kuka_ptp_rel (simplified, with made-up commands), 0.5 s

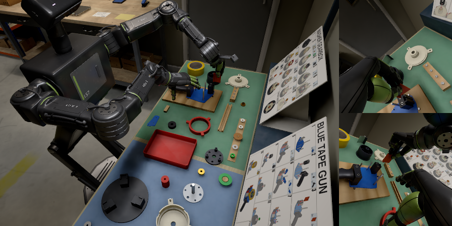R joints 94 2 -96 101 46 -55 67, 422 208 156, 17 19 -97, 63 74 25, 96, tips 15 -12 123, 21 106 124, 4 106 125, -13 107 122, -28 104 102. L joints 111 46 -122 88 71 -97 125, 531 402 142, 1 7 -100, -8 -99 -7, 0, tips 15 -41 124, 23 -54 125, 6 -53 125, -10 -43 55, -22 -42 51. Torso joints 436. Base. Camera 713 -524 799, -33 63 -70, 92 40 -7

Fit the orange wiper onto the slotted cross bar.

R: PTP_REL {A1 0.01, A2 0.00, A3 0.00, A4 0.05, A5 -0.03, A6 -0.04, A7 0.04}
L: PTP_REL {A1 -1.79, A2 -0.33, A3 -0.02, A4 -0.73, A5 -0.30, A6 0.51, A7 1.51}
